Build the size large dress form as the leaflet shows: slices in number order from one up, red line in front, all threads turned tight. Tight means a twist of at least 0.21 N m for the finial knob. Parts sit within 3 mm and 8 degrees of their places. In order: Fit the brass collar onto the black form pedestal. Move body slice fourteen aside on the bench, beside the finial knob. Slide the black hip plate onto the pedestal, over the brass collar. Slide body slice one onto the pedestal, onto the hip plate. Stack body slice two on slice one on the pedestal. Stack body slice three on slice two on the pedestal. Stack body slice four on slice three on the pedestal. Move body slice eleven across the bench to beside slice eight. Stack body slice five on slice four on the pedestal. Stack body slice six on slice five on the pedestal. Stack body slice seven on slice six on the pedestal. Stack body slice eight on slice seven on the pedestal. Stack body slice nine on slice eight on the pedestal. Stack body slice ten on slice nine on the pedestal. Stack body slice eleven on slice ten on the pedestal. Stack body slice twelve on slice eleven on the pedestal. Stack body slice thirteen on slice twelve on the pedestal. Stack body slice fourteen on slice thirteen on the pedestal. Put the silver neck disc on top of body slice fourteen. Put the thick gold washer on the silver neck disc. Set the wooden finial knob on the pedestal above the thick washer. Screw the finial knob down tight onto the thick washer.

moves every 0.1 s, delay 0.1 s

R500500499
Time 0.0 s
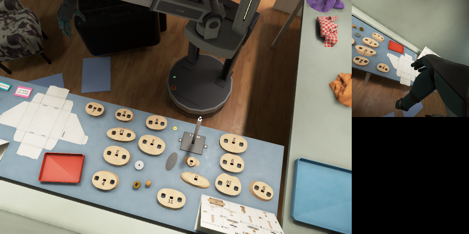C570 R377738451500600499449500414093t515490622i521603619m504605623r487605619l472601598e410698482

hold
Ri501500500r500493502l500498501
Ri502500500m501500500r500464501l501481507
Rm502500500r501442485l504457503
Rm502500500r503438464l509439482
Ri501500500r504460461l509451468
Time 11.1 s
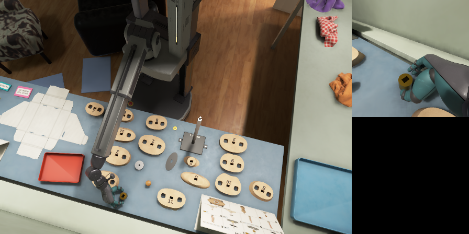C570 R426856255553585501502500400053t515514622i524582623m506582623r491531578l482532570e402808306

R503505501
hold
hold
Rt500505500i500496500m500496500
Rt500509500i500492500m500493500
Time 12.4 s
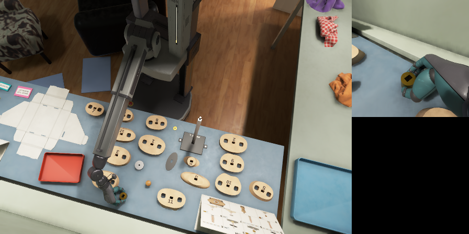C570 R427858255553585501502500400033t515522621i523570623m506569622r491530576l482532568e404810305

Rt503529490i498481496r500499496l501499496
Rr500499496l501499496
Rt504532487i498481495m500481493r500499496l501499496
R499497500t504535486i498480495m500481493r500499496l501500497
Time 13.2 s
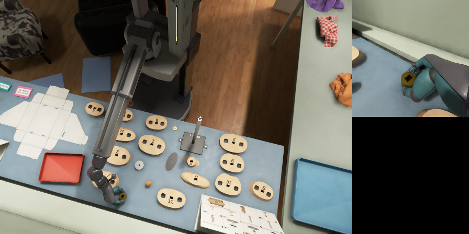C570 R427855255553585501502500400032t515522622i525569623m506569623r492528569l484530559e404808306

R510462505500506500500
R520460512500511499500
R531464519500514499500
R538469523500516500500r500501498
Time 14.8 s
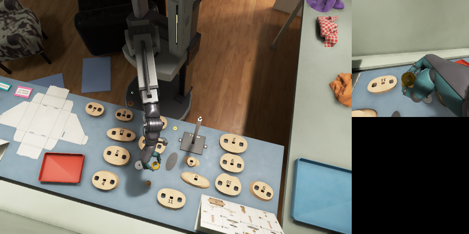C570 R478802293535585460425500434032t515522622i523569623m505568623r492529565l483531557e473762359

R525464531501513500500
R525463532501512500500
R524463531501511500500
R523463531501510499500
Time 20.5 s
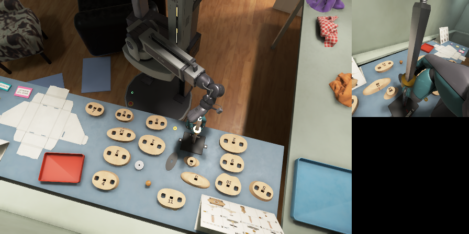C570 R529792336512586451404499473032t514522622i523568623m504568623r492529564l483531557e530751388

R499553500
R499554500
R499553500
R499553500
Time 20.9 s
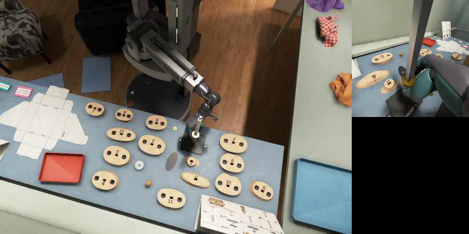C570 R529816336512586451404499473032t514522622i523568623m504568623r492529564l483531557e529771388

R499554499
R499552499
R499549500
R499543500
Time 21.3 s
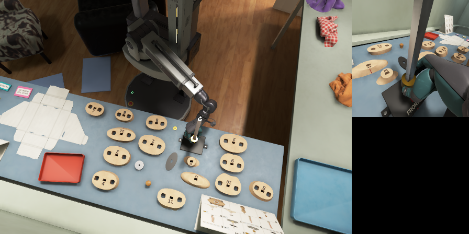C570 R529839336512586451404498473032t514522622i523568623m504568623r492529564l483531557e530790388

R499533500
R499522500
R499515500t505533488i498481495m501482493
R499508499t501512497i499494499m501494498r500500499
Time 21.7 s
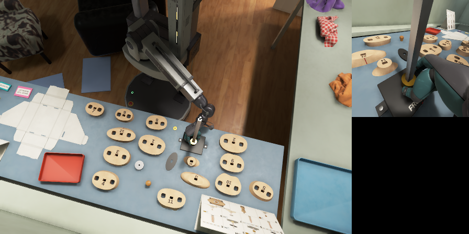C570 R529853336512586451404499473032t514522622i523568623m504568623r492529564l483531557e530803387

R499503499t500499500i500501500m500501500r500500501
Rr499500500
Rm499501500r500500499
Rt500500499i500500499r500500499
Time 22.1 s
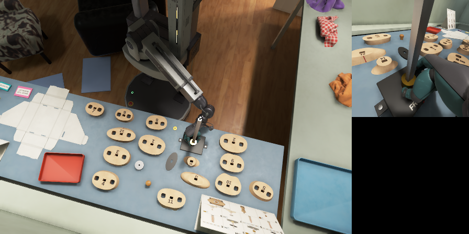C570 R529855336512586451404499473037t514519622i523571623m504571623r492529565l483531557e531805387

Rt500498500i500502500m500502500
Rt501495500i500507500m501507500r500500503l500499503
Rt501494500i500510500m502510499r499501506l499500505
Rt501497500i500506500m502507500l499501510
R499499500m501502500
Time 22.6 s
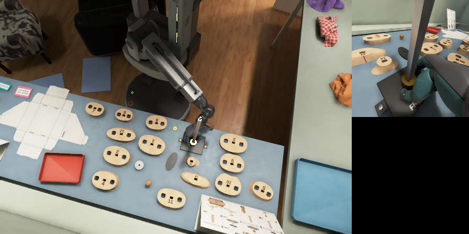C570 R529855336512587451404499473049t515515622i523578623m505579623r492529569l483531560e531805387

R499497502t500501500i501500500r500501503l500501504
R498493504t500498500i501503500m500503500r500501503l500501502
R497485508500499500500t500494500i500507500m500507500r500501503l500501502
R494477511501498501500t500491500i500509500m500509500r500501503l500501502
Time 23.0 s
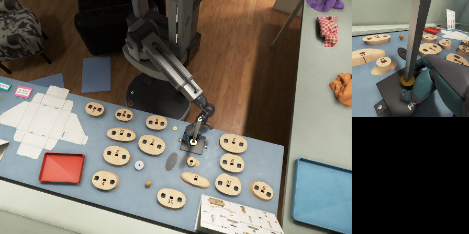C570 R528853337512587451404499473052t515514622i524581623m506581623r492530574l482532566e530803388

R488474513503495505500m500507500r500501503l500501502
R483477511506491509500r500501503l501500504
R481484505508488511500
R481493498508488511500
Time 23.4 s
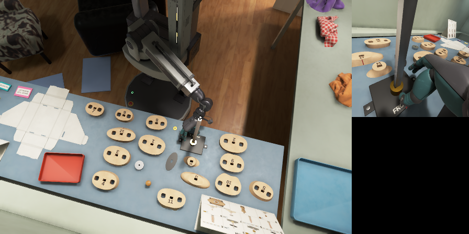C570 R523843342509590458407492463068t515506622i524589623m506589623r492531578l482533569e526795393

R483498493508487511500l500500501
R485500491508486511500
R486501490508486510500
R488502489507486509500
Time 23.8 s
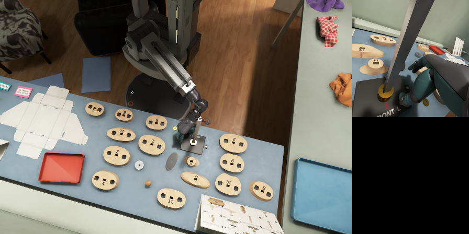C570 R516842340501596471419483444068t515506622i524589623m506589623r492532579l482532571e520793391

R489502488506485509500
R491502488506484508500
R492502487505483508500
R494502487504483507500
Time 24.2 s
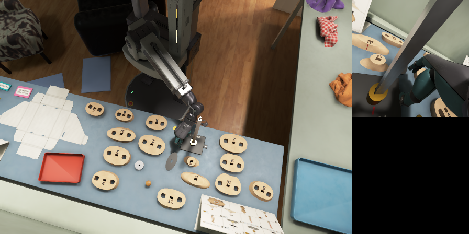C570 R512843335494598480437481425068t515506622i524589623m506589623r492532579l482532571e514793387

R495502487504483506500
R496502487505483506500
R497501487504483505500
R499501488503482504500
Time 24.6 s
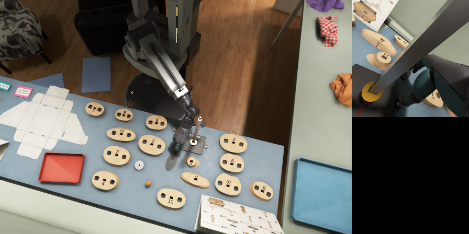C570 R510844329489598485460481410068t515506622i524589623m506589623r492532579l482532571e509793384

R499501489503482504500
R499501489503482504500
R500500489503482504500
R501500489503481503500
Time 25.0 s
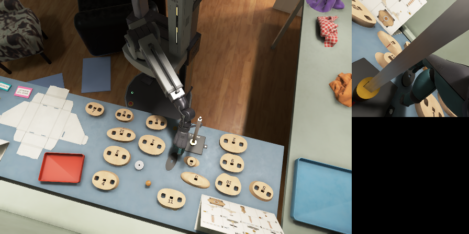C570 R511845325486598486487484402068t515506622i524589623m506589623r492532579l482532571e504793380

R501499490503481503500
R501499491502481502500
R501499492502482502500
R502500492502482502500
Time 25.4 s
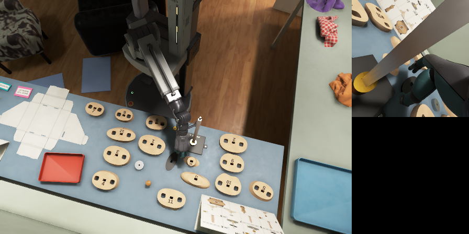C570 R512845321486598486516488402068t515506622i524589623m506589623r492532579l482532571e499792376

R502500492502481502500
R502500493502481501500
R502499494502481501500
R502499494502481501500
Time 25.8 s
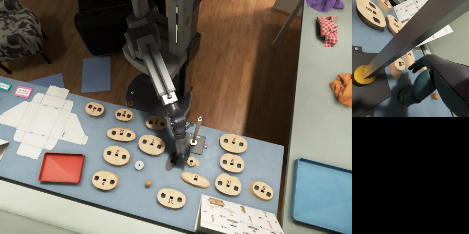C570 R513845317487598485543492410068t515506622i524589623m506589623r492532579l482532571e494791371

R502499494501481501500
R502499495501481501500
R502499496501481501500
R502500496502480501500
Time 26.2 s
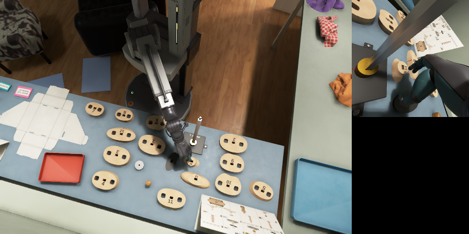C570 R515845315489598483566494425068t515506622i524589623m506589623r492532579l482532571e490790366

R502500496502481501500
R502499496501481501500
R501499497501481501500
R501500497501481501500
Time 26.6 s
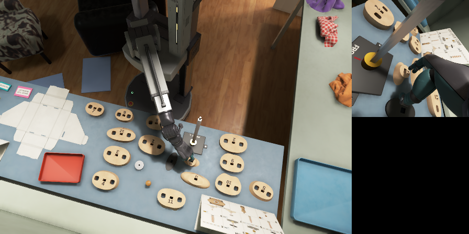C570 R516844314492598482585497447068t515506622i524589623m506589623r492532579l482532571e487790358

R501500497501481500500
R501499497501481500500
R501499497501481501500
R501499497501481501500
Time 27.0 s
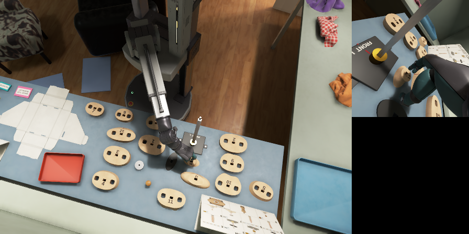C570 R518844313497598481596498473068t515506622i524589623m506589623r492532579l482532571e484789351

R501500497501481500500
R501500497501481500500
R501500497501481501500
R501499497501481501500
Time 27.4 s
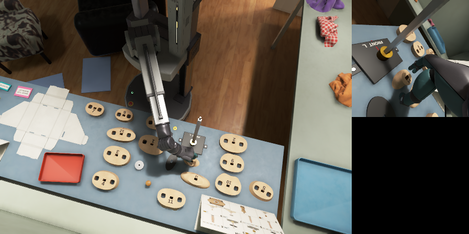C570 R519844311501598481600499502068t515506622i524589623m506589623r492532579l482532571e484789342

R500499497501481501500
R500499497501481500500
R501499497501481500500
R501499497501481501500
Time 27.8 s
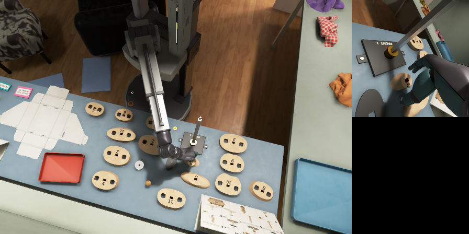C570 R520844310505598483595500530068t515506622i524589623m506589623r492532579l482532571e485789332

R501499497500481501500
R501499496501482500500
R501500496501481500500
R501500496501481500500
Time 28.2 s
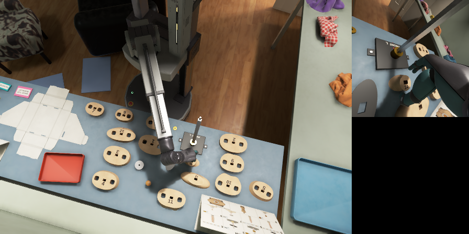C570 R521844309509598485583501556068t515506622i524589623m506589623r492532579l482532571e488789323

R502500496501481500500
R503499496501481500500
R503500496501481500500
R502500496500483500500
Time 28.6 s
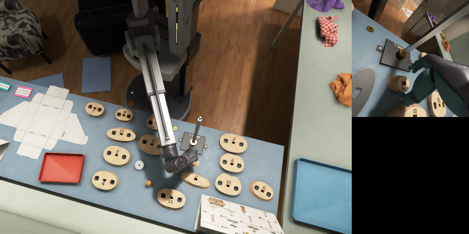C570 R522844308513599489563500577068t515506622i524589623m506589623r492532579l482532571e493789314

R501500497500489500500
hold
hold
R501500499500493500500
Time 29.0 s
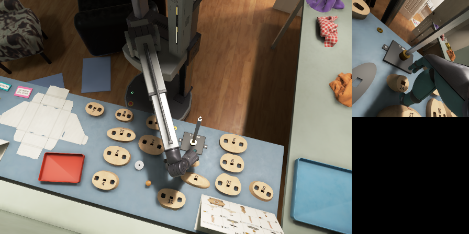C570 R523844307514599491552500585068t515506622i524589623m506589623r492532579l482532571e496790310

R502501497501485500500
R503502496501482500500
R503502496500484500500
R502503498500488500500
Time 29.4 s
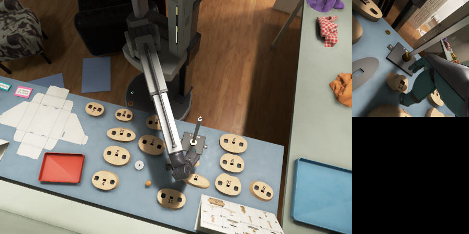C570 R524845306516599495534500594068t515506622i524589623m506589623r492532579l482532571e501790306

R501503499500491500500
R500502499
hold
R499500500
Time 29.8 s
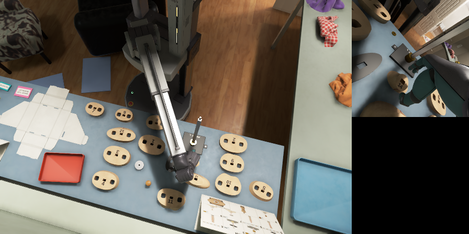C570 R525846306516599496523500597068t515506622i524589623m506589623r492532579l482532571e505791303

hold
hold
R500505502500502499500
R501511504500504499500
R501515504500506500500
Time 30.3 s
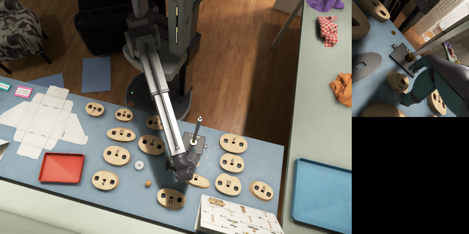C570 R525847306517598496526500597068t515506622i524589623m506589623r492532579l482532571e505792304

R502516503500507500500
R502515502500505500500
R501513500500503500500
R501511499
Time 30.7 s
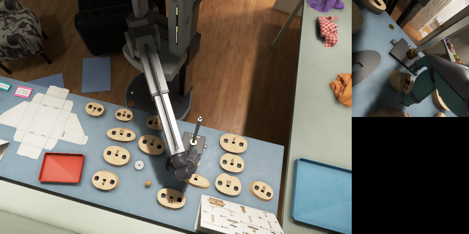C570 R527854307516599495533500594068t515506622i524589623m506589623r492532579l482532571e504798306

R500509499
R500505500
hold
hold
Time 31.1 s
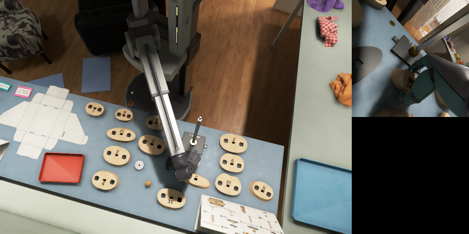C570 R527857307516599495534500594068t515506622i524589623m506589623r492532579l482532571e504802306

Rt500502500i500497500m500497500
Rt500506500i500493500m500493500
Rt500509500i500490500m500490500
Rt500510500i500489500m500489500
Rt500508500i500489500m500489500
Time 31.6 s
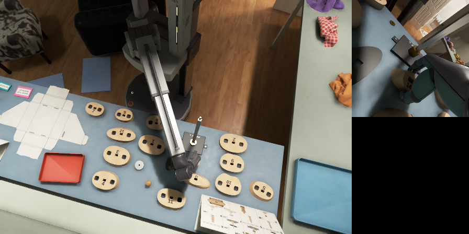C570 R527857307516599495534500594054t515512622i524581623m506581623r492532579l482532571e504802306

Rt501503500i500497500m500497499r500499499
Rt502522496i499489499m500491497r500499496l501500497
Rt504540487i498482497m500483494l501499496
Rt505544484i497478496m499480493r500499496l502499496
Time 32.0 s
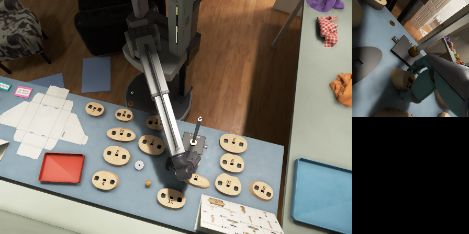C570 R527857307516599494534500594050t515513622i524578623m506577623r492531577l482532569e504802306

Rt505544483i497473494m499475492r500499496l502499496
Rt505545482i497472494r500499496l501499496
Rr500499496l501499496
Rr500499496l501499496
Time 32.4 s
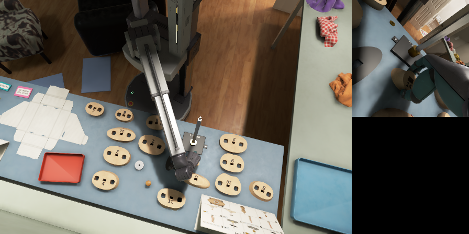C570 R527857307516599495534500594048t515515622i523578623m505577623r492530573l483531564e504802306

R499498499r500499496l501500496
R499494499
R499487500r500499496
R499480500r500499496l500500498
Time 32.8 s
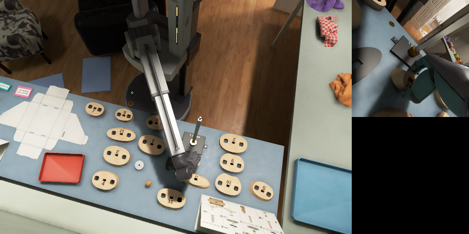C570 R527856307516599495534500594048t515515622i523578623m505577623r492529569l484530559e504801306

R496476497500503500500
R490475493500509500500
R484479489500515500500r500500497l500501500
R480487486500518499500
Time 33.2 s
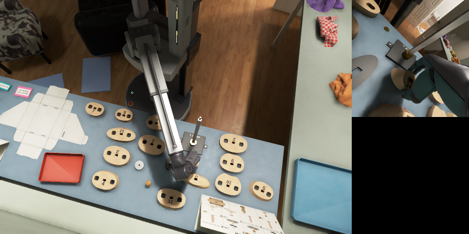C570 R525846305515599493542500591048t515515622i523578623m505577623r492528566l483530557e502792306

R479493484500519499500
R479496485500519500500
R480498486500519500500
R481499487499519500500
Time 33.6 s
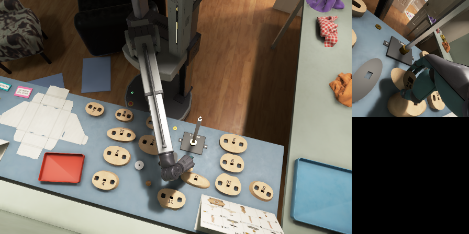C570 R516843299513599489566500575048t515515622i523578623m505577623r492528564l483531557e489789305

R482499488499519500500
R482499488499520500500
R484500489500519500500
R483501489500519500500
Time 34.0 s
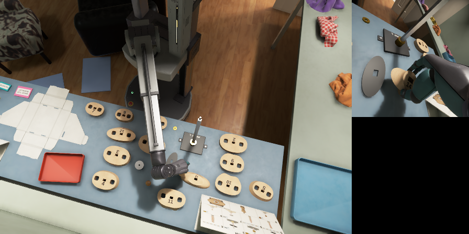C570 R509843293509599486585500553048t515515622i523578623m505577623r492528564l483531557e479789307

R484501489499519499500
R484501490499519499500
R485501490499519500500t504545481r499501498
R485501490500519500500
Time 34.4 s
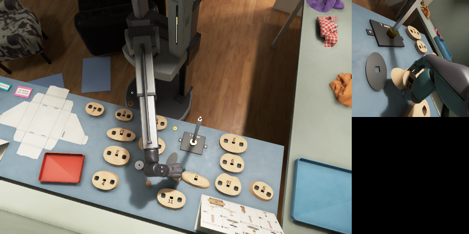C570 R502843288505599484596499527048t515515622i523578623m505577623r492528564l483531557e471789310

R485501490500519500500
R485501491499519500500
R486501491499519500500
R486501491499519500500
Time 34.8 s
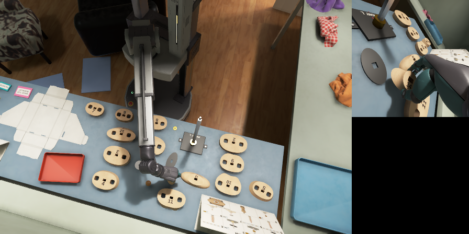C570 R496844284500599483600500498048t514515622i523578623m505577623r492529564l483531557e465790313

R486501490499519500500
R486501491500519500500
R486501491500519500500
R487501490499519500500
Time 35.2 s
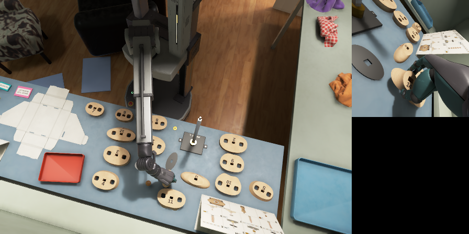C570 R490845280495599484595500470048t514515622i523578623m505577623r492529564l483531557e462790317

R487501490499519501500
R487501491500519501500
R486501491499519500500
R486501490499519500500
